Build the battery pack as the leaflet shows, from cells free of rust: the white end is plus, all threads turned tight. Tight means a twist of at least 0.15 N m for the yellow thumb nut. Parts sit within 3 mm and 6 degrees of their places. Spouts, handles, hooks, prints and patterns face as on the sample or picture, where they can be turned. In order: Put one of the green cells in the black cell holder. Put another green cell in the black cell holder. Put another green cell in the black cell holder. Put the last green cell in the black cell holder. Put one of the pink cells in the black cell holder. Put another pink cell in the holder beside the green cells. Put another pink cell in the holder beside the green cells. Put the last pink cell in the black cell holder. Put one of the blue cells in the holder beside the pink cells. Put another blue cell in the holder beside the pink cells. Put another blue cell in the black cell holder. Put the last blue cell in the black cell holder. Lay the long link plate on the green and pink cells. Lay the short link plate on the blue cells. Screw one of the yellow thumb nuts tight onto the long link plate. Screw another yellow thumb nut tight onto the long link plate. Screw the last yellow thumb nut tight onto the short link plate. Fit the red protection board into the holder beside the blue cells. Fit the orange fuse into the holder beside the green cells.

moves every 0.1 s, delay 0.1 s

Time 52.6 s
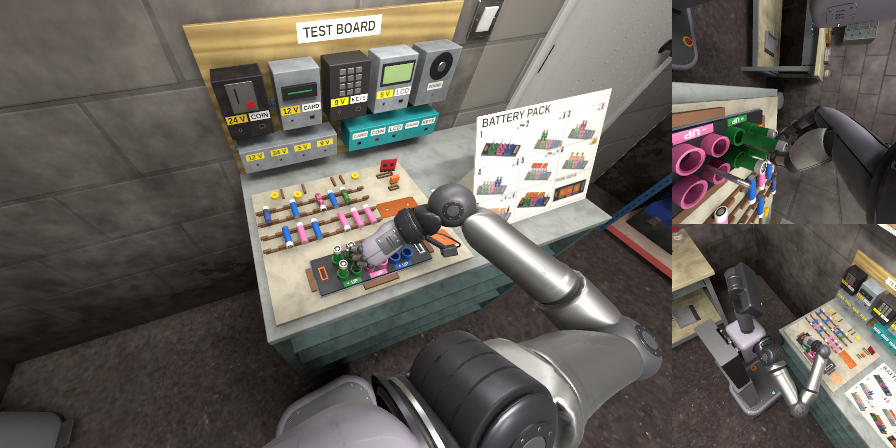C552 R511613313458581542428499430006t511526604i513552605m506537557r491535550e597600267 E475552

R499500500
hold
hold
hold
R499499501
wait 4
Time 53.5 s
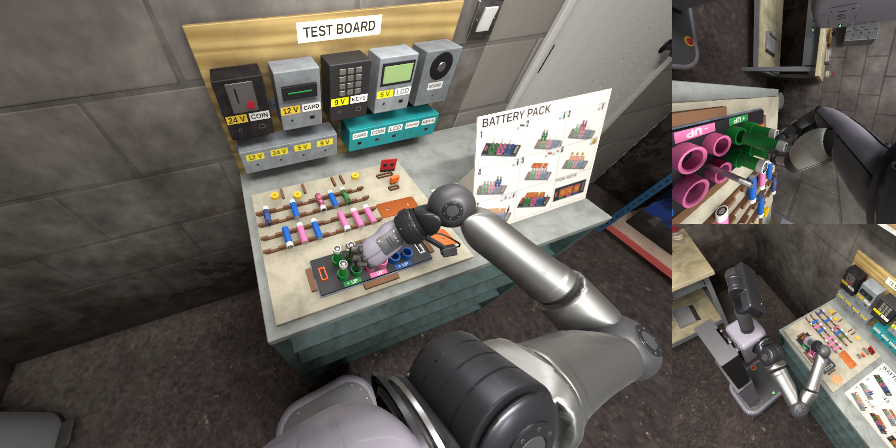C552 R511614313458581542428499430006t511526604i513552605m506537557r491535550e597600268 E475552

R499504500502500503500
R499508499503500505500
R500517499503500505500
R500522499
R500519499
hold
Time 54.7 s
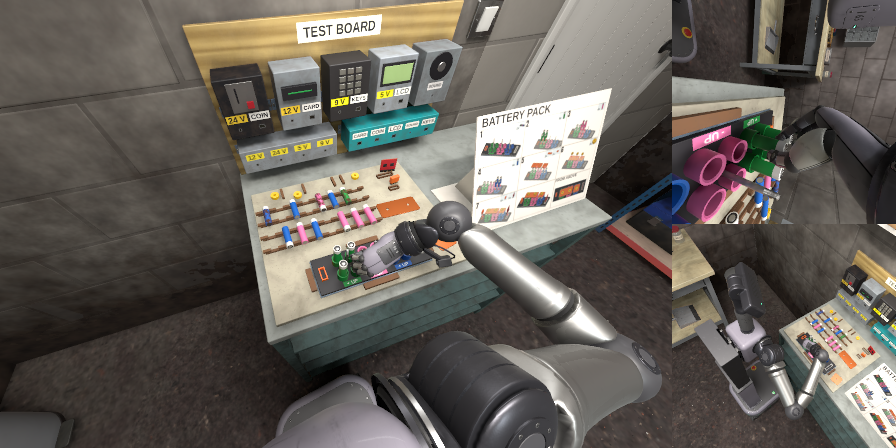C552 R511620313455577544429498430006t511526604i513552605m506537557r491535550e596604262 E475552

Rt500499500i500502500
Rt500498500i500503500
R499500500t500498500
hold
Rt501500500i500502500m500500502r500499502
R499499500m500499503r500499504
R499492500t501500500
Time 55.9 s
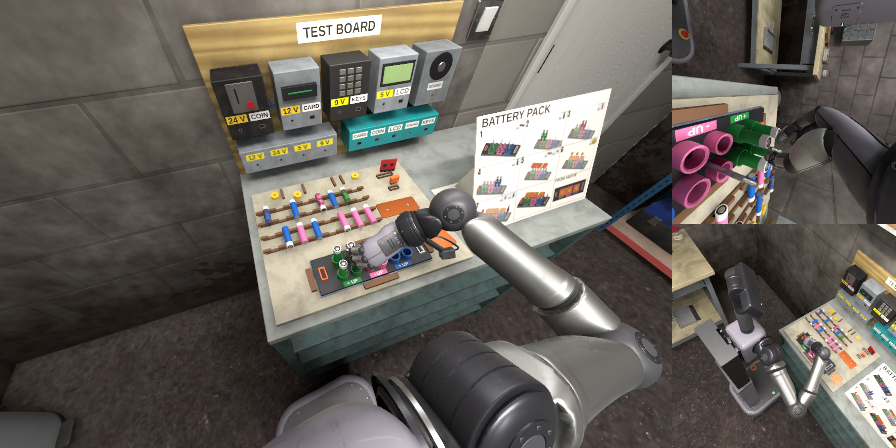C552 R511612316458580542427497432007t513525604i513553605m506536561r492534554e597596271 E475552

R488492549482511488500t500501500i500499500m500500501r500500501
R488501553482511488500i500498499
R488507554482511487500t500502500i500497499m500500498r500500498
R489511554482511487500t500500501i500501501m499500500r500500501
R488514554482511487500t500501500i500499500r500499500
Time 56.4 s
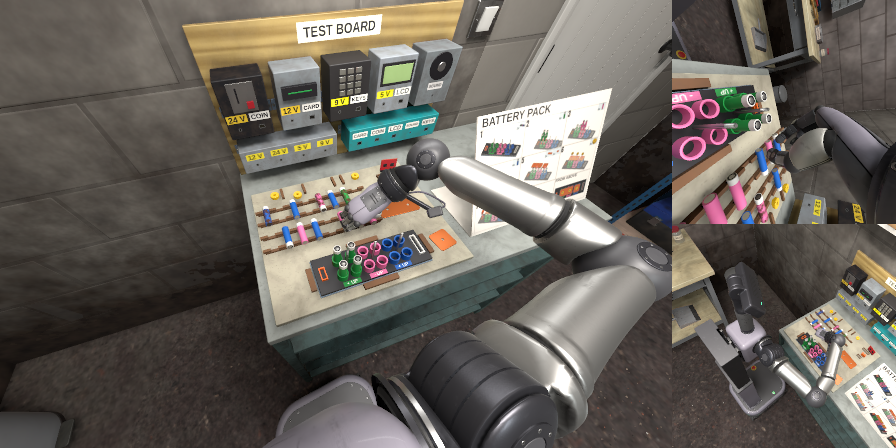C552 R508610332474593526419494442004t513527604i513550604m506537562r492534555e592575288 E475552

R488516553483511487500t500498501i500502501r500500501
R488518552483511488500t500499500m500500501
R488520552483511488500
R489520547483511488500
R490519539483511488500
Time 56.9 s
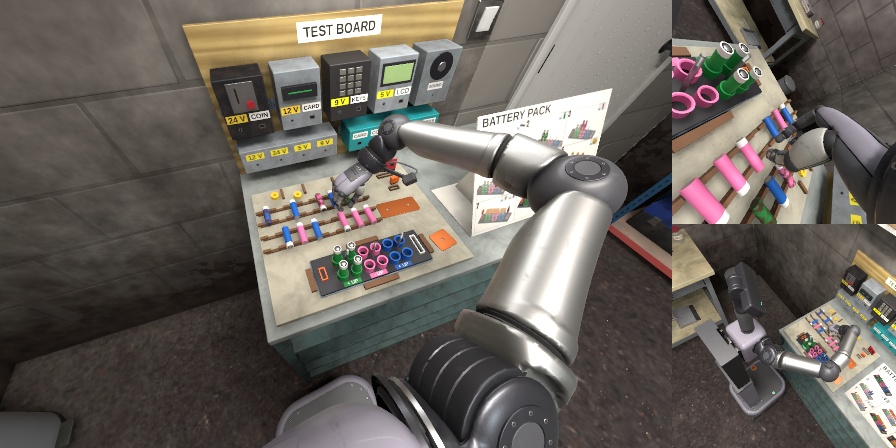C552 R505616351493600505411496456005t513526604i513552606m505536562r492534555e572559305 E475552

R492514526485509490500
R495508514491506493500
R497503506
hold
hold
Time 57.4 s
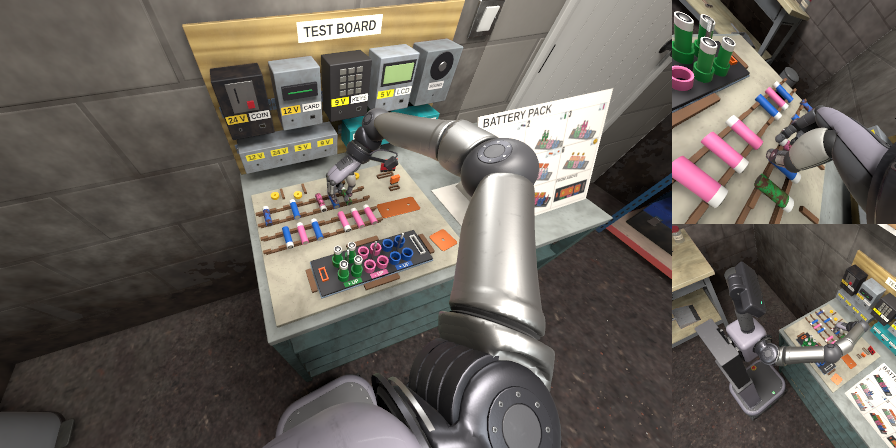C552 R503622361504599487406500466005t513526604i513552606m505536562r492534555e555560315 E475552

hold
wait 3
R500499497
hold
hold
hold
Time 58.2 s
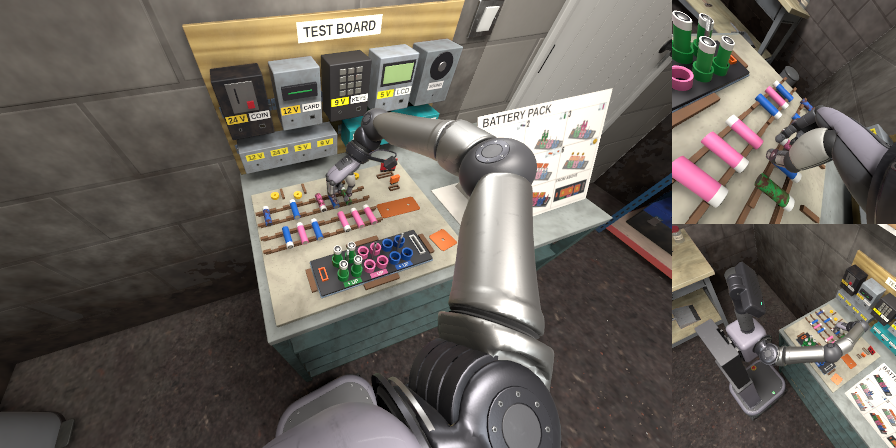C552 R503622361505599487406500466005t513526604i513552606m505536562r492534555e555560315 E475552

R500499499
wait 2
R500514499500501500500
R501527499
R502528495
R503518492500501500500
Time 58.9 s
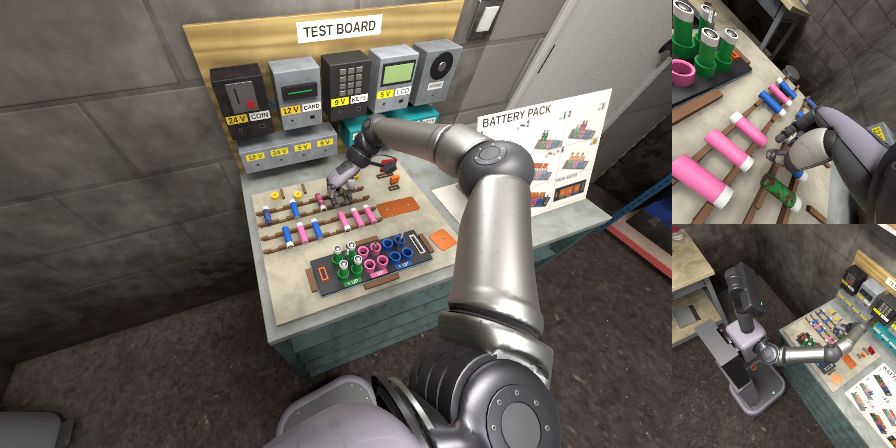C552 R504628361505599487406500467005t513526604i513552606m505536562r492534555e555562315 E475552

R503507490
R502501490
R498500492
R494500492t500497500i499504500
R495500488
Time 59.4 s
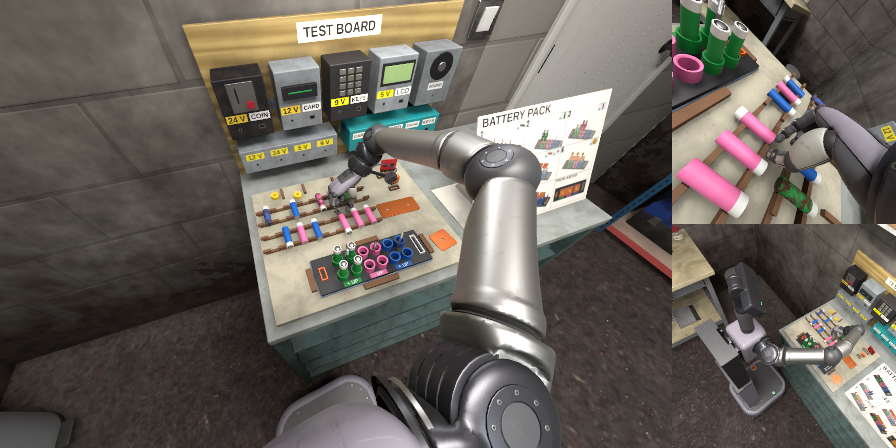C552 R504630358504599487405500467006t513526604i513552606m505536562r492534555e557562314 E475552

R499500484
R502502485i500501500
R502505489
hold
R500503497
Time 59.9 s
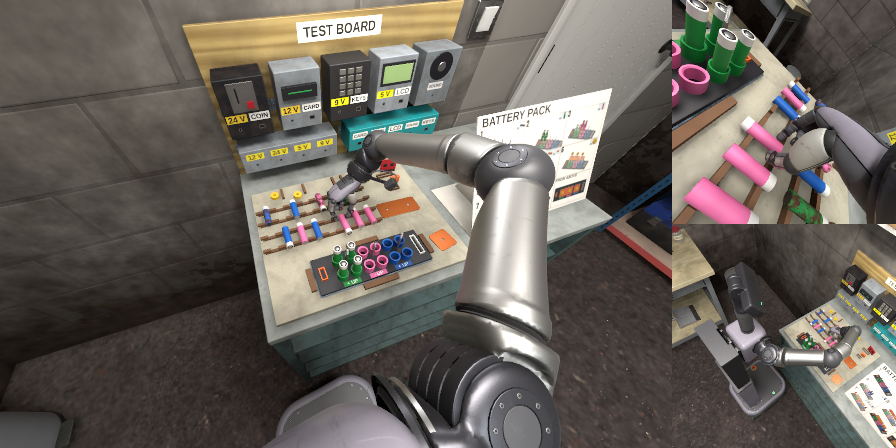C552 R504631354505599487405500467010t513523604i513555606m505537562r492534555e560561313 E475552

hold
Rt500504500i500495500
hold
Rt500504500i501494500
Rt500501500i500496499
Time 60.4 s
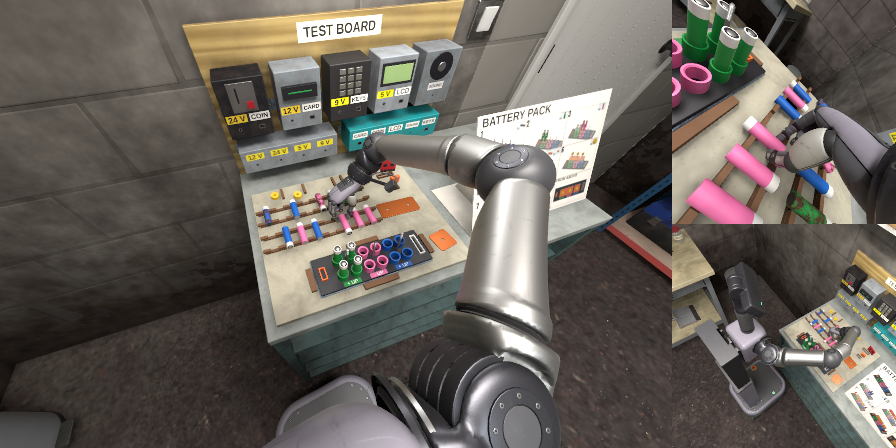C552 R504632353505599487405500467007t513525604i513553606m505536562r492534555e561561313 E475552

R500498499501500500500t500504499i501494498m500500498r500500498
R500494498508500503500m500500497
R500489499515500505500t500507498i501493498r500500497
R497489508520500507500m500500497
R494492517521500507500r500500498
